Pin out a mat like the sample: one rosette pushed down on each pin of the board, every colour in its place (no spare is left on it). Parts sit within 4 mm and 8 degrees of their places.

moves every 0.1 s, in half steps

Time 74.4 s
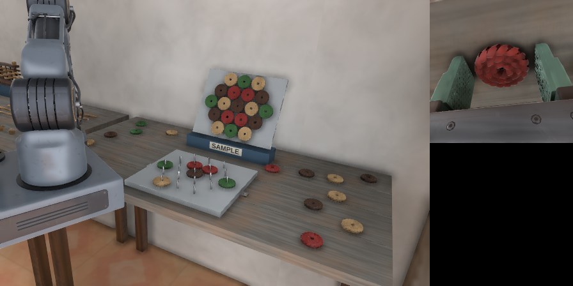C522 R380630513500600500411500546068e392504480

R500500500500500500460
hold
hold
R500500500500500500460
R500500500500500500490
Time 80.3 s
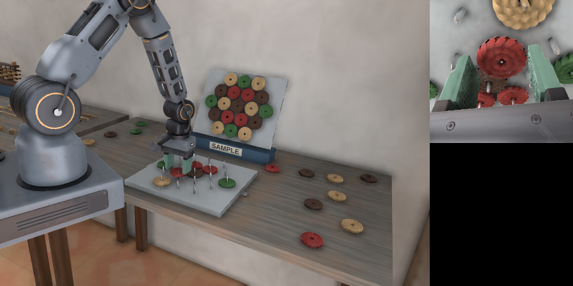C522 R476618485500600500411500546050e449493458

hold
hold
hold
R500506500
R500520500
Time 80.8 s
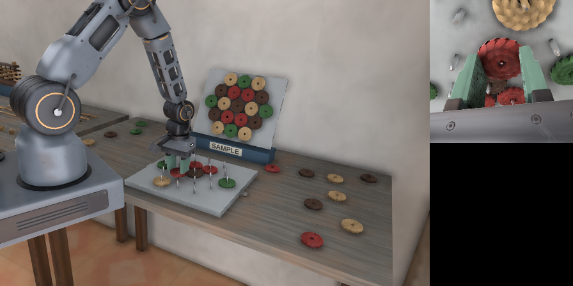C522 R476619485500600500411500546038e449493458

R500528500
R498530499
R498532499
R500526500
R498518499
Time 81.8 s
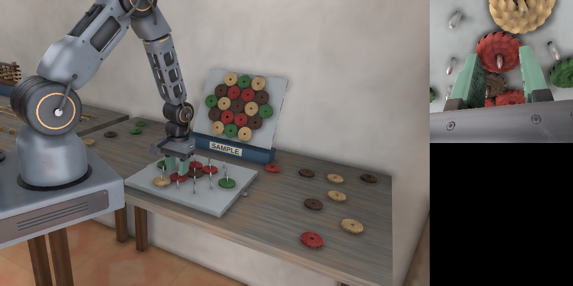C522 R474618486500600500411500546040e450494458

R443452543
R427472556
R420488559
R417496560
R419500561
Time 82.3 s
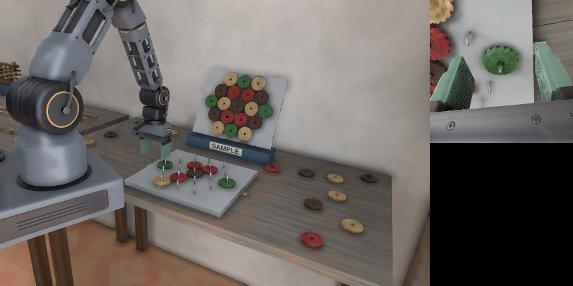C522 R456612499500600500411500546068e435489463

R419500561
R418500562
R416502561
R417502560
R419500561
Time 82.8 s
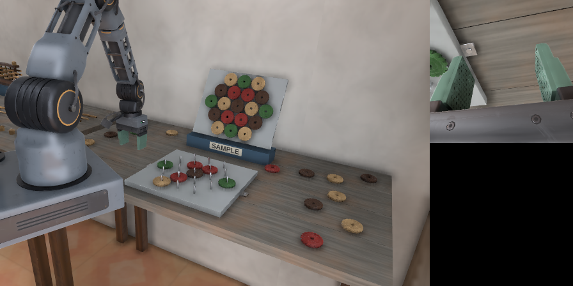C522 R431613517501600500411501546068e423492471

R418500562
R418500562
R417500560
R417500560
R419500561
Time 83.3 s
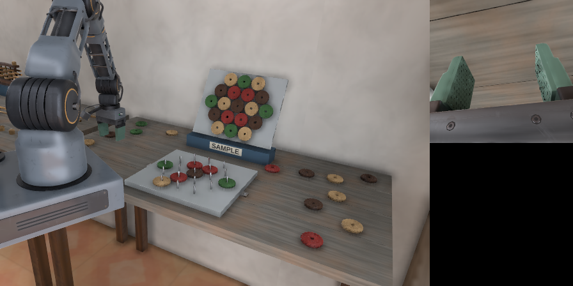C522 R407612534500600500411500546068e411498478

R419502561
R419502561
R420502559
R421506557
R425524555
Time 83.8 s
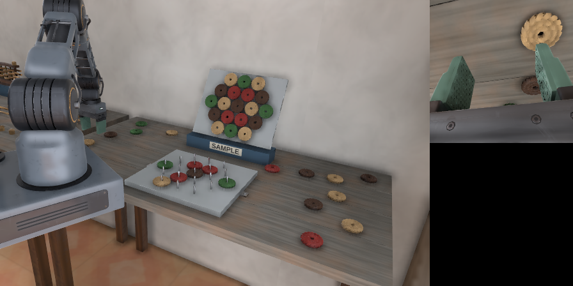C522 R385614550500600500411500546068e400509486

R433542551
R454550534
R476548517
R491530506
hold
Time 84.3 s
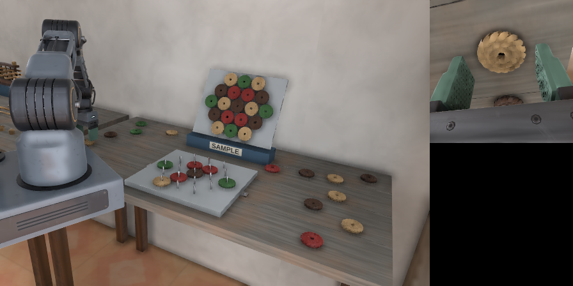C522 R376624557500600500411500546068e393523492

hold
hold
hold
hold
R500514500
R500528500
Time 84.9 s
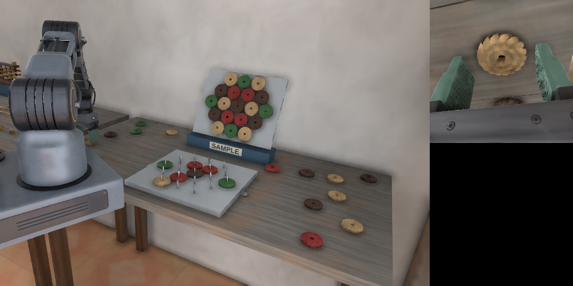C522 R376626557500600500411500546068e394524492

R500528500
R501520498
R501510498
hold
R500500500
hold
R500500500500500500460
R500500500500500500460
R500500500500500500460
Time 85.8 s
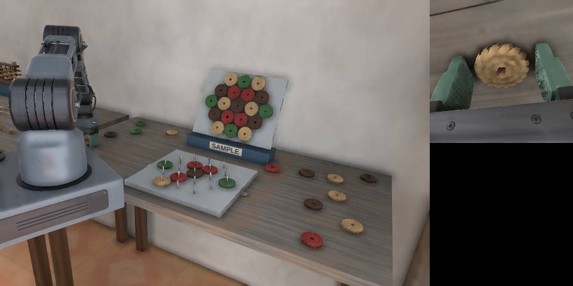C522 R376630557500600500411500546068e393527493

hold
R500500500500500500460
R501500498500500500460
R501500498500500500490
R500500500500500500490
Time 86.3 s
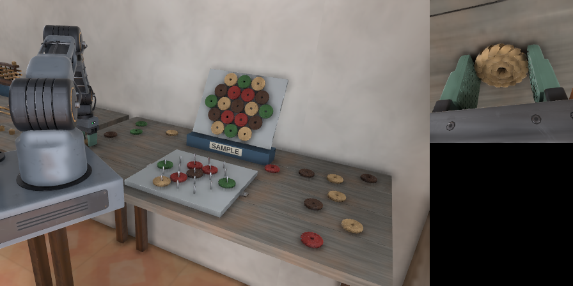C522 R376630557500600500411500546053e393527493

R500496500500500500490
R500478500
R502456497
R520434482
R543424466
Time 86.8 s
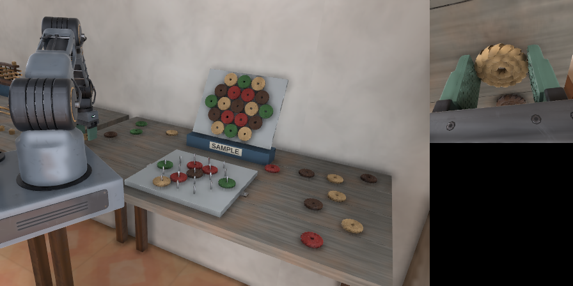C522 R378621555500600500411500546053e395519491

R564442450
R578466437
R582486430
R585496427
R585500430
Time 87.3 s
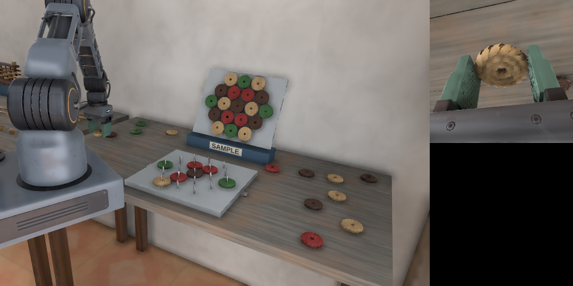C522 R398612538500600500411500546053e405501481

R585500430
R585500430
R585500430
R585500430
R585500430
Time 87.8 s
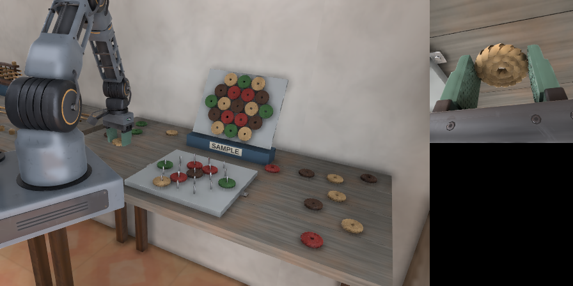C522 R422613519500600500411499546053e418492472

R585500430
R585500430
R585500430
R585500430
R585500430
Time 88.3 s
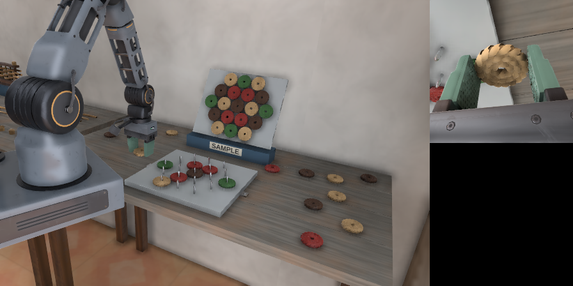C522 R445612499500600501411499546053e430488463

R585500430
R587500431
R588500429
R586500428
R586500428498500499500
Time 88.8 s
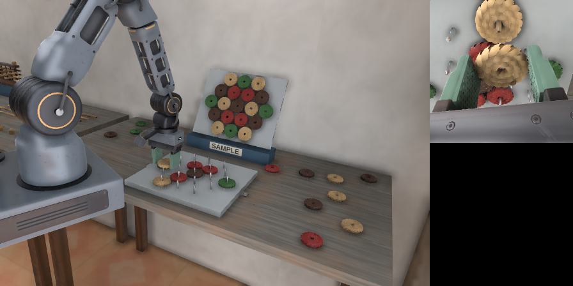C522 R467612482499600501411499546053e443487453

R588502429
R586506433
R570510444
R550512459
R526508479
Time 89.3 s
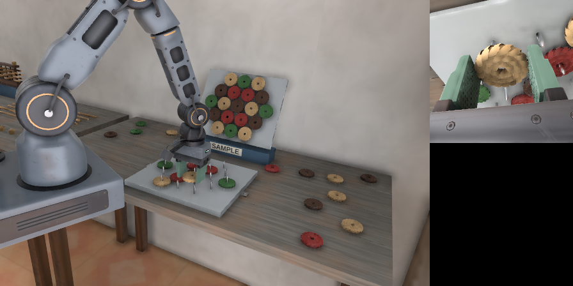C522 R489614464500600500411499546053e454490444

R509504494
hold
R502500501
R502502501
R502512501
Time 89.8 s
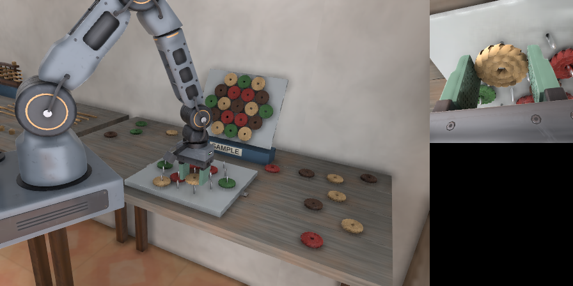C522 R490615463500600500411500546053e455490444

R502522501
R502524501
R502518501
R500516500
R498516499
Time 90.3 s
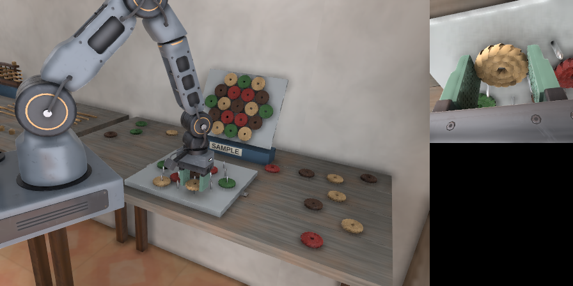C522 R490620463500600500411500546053e459494446

R498514499
hold
hold
hold
R498502499499500502510
R498500499499500502509
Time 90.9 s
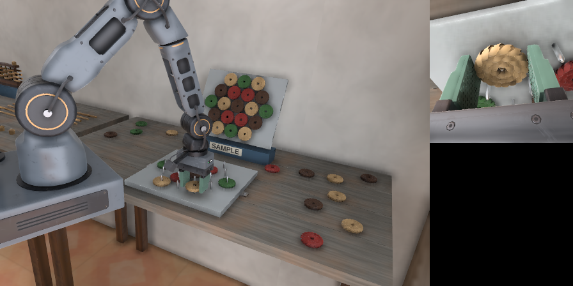C522 R490621463500600500411500546053e459494446

hold
hold
hold
R502498501
R500486500
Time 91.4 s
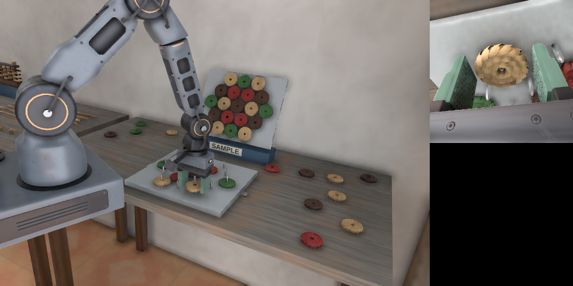C522 R490621463500600500411500546062e459494446

R500476500
R498482499
R500494500
hold
hold
hold
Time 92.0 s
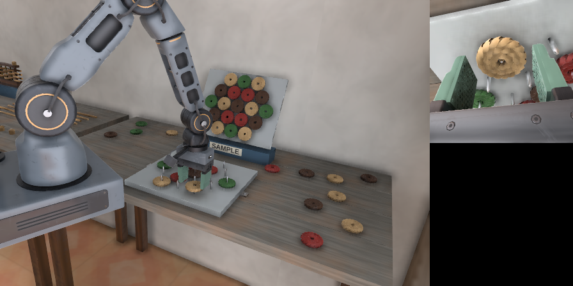C522 R490618463500600500411500546062e457492445

hold
R500500500500500500476
hold
hold
hold
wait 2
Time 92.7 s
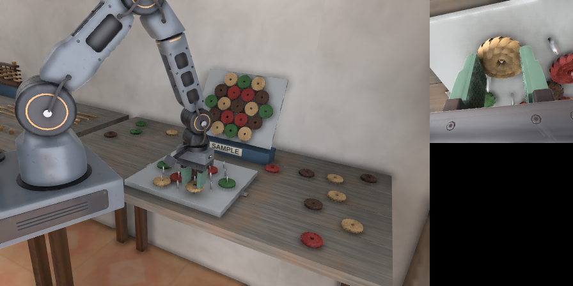C522 R490618463500600500411500546039e457492445

hold
hold
R500508500
R500520500
R500528500
R498532499
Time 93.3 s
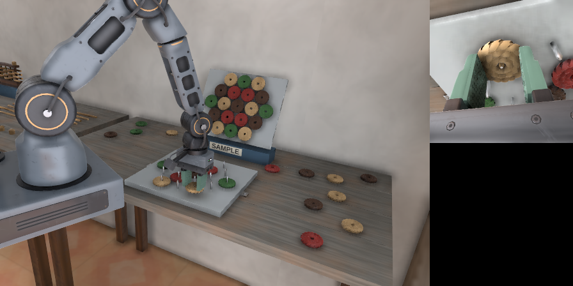C522 R490620463500600500411500546038e459494446

R498532499
R498526499500500500500
R498518499
hold
R499516497
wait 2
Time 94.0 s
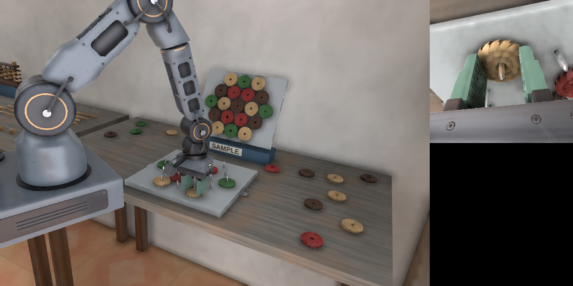C522 R490624463500600500411500546038e461496447

R498486499500500500530
R493458503
R468444522
R442452542
R424472554
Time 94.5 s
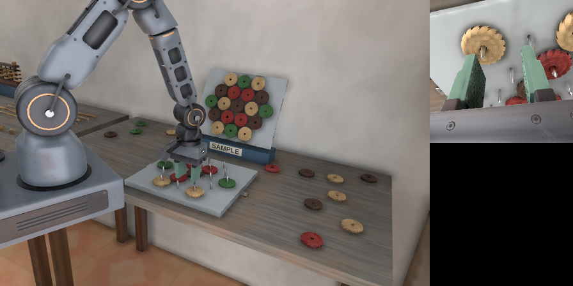C522 R483614468500600500411500546046e452489447

R417488557
R414496557
R414500557
R412500556
R411500555
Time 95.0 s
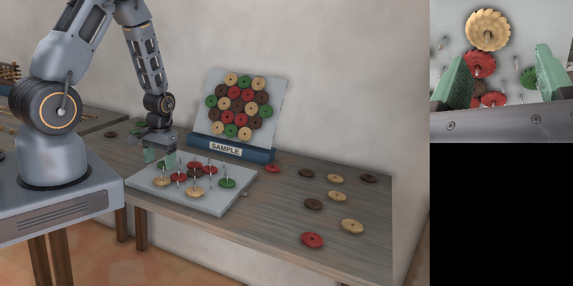C522 R462613482500600500411500546068e438486455

R412500553
R410500552
R409500551
R409502551
R410502549
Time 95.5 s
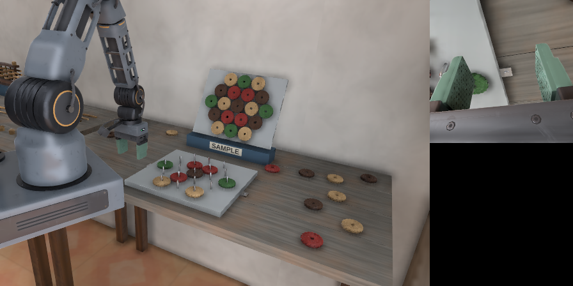C522 R435612497501600500411501546068e424486463

R408500548
R405500546
R406500544
R406500544
R404502543
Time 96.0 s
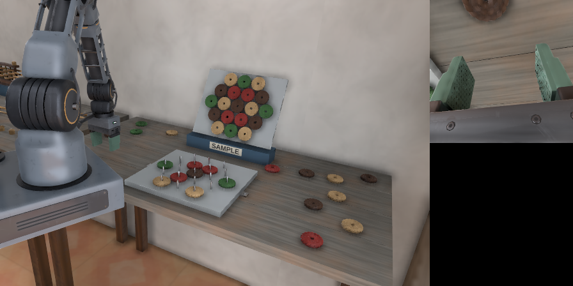C522 R409612509501600500411501546068e410489468

R405502542
R404500540
R402500539
R403502538
R404502536
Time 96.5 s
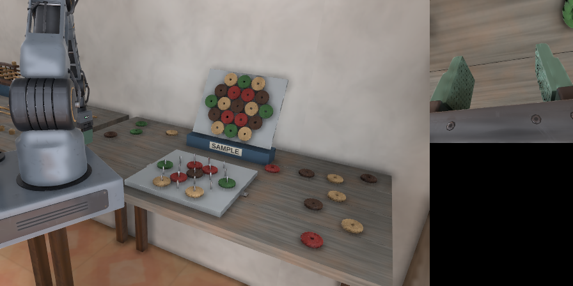C522 R382613520501600500411501546068e397494473

R404506536
R408524531
R419542526
R443550519
R470548511
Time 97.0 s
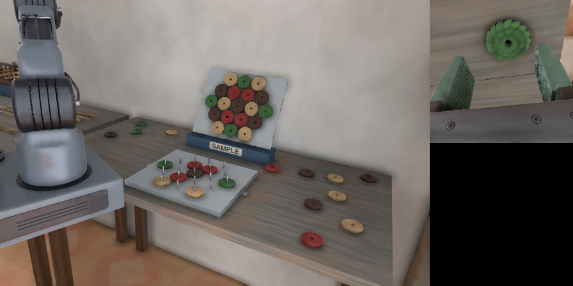C522 R360620527501600500411501546068e384506479

R489530505
hold
hold
hold
R501516498
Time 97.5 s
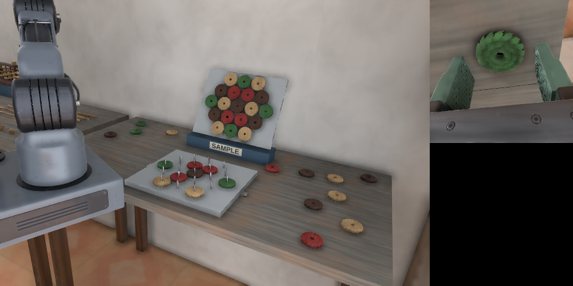C522 R358624528500600500411500546068e383509480

R502530497
R502530497
R501520498
R500510500
hold
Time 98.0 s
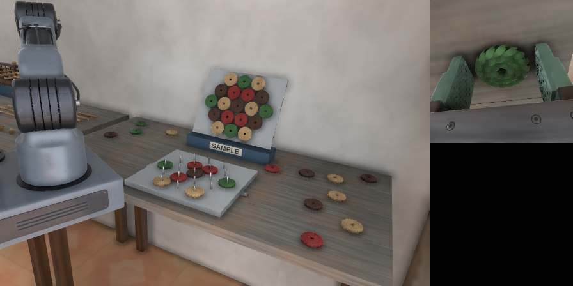C522 R358630528500600500411500546068e382513483

hold
hold
R500500500500500500460
R500500500500500500460
R500500500500500500460
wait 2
R501498498500500500460
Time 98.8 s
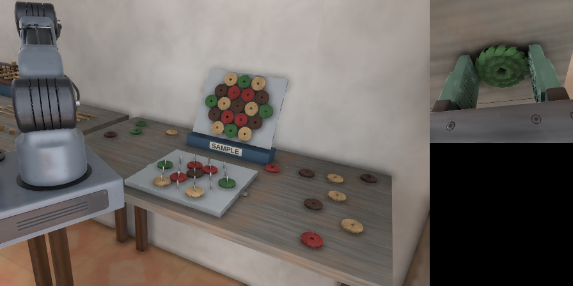C522 R358630528500600500411500546055e382513483

R501498498500500500490
R502500501500500500490
R502490501500500500490
R500468500
R513444495
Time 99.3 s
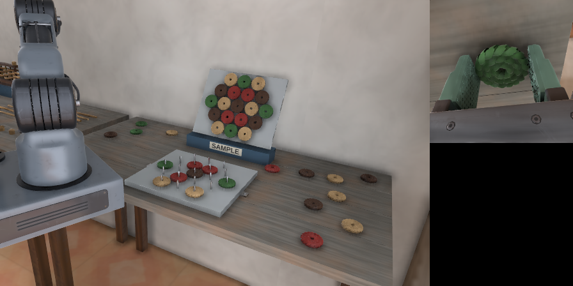C522 R359625528500600500411500546054e382511481

R538428487
R564432481
R584454473
R597476470
R602492466
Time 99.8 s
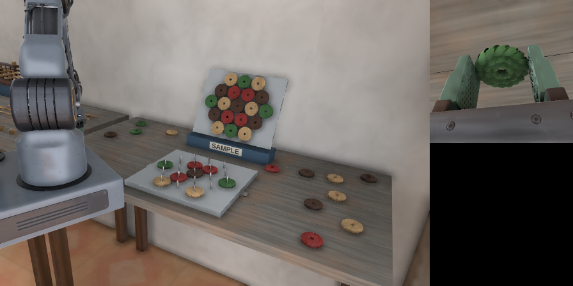C522 R380612521500600500411500546054e394496474

R601500463
R601500460
R601500460
R600500457
R598500456
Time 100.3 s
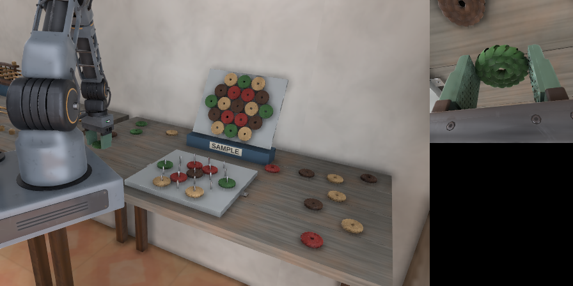C522 R408612510499600500411499546054e409489469

R598500453
R598502453
R597502451
R596500450
R595500447
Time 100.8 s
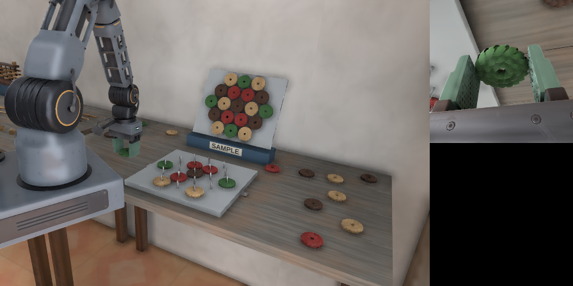C522 R434612497499600500411499546054e423486463

R595500447
R595500447
R593502443
R593502440
R591502439
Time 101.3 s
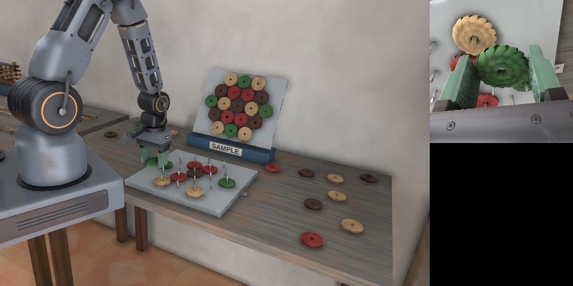C522 R460612481499600501411499546054e437485455

R591504439
R580508444
R562512456
R538512473
R518506488
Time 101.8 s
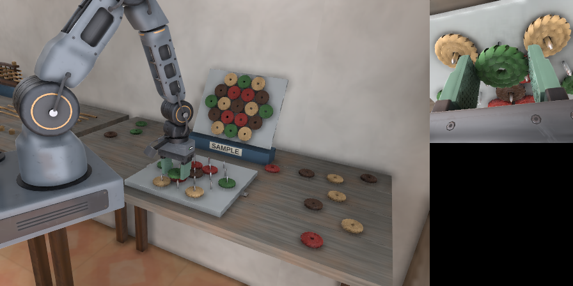C522 R476615470500600500411500546054e449488448

hold
hold
hold
R499514502
R499526502
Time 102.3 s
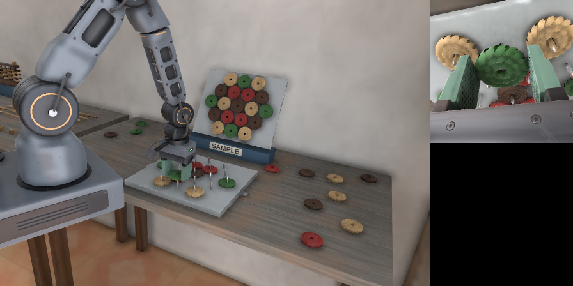C522 R476617470500600500411500546054e450489449

R502524501
R500518500
R498516499
R500516500
R500514500
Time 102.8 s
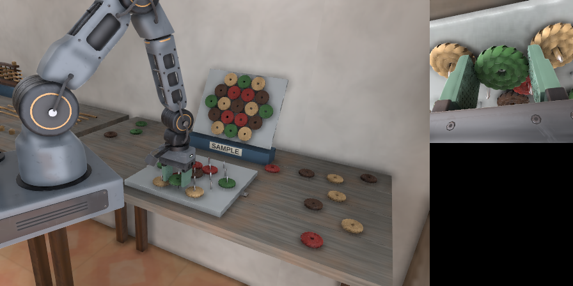C522 R477621470500600500411500546054e453492451

hold
hold
R498504499499500502510
R500500500499500502509
hold
hold
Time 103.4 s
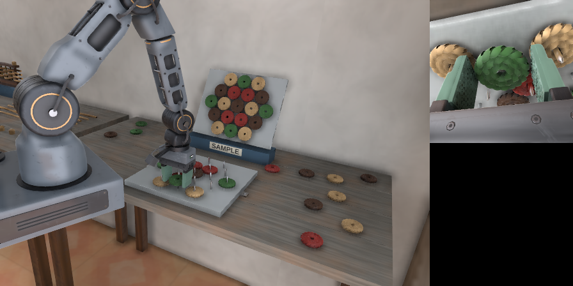C522 R477621470500600500411500546063e453492452

hold
R500496500
R500482500
R500470500
R500480500
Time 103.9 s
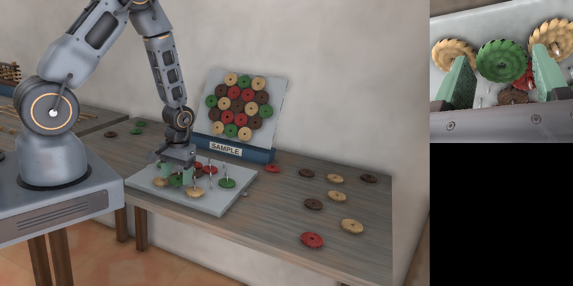C522 R477617470500600500411500546062e451490450

R500494500
hold
hold
R500500500500500500476
R500500500
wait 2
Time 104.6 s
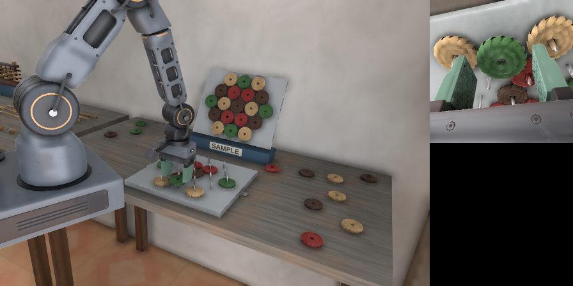C522 R477617470500600500411500546062e450489450

hold
hold
hold
hold
R500502500
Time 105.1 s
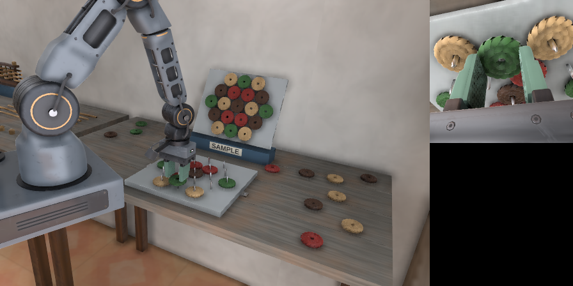C522 R477617470500600500411500546038e450489449

R500516500
R500532500
R500540500
R498544499
R498538499
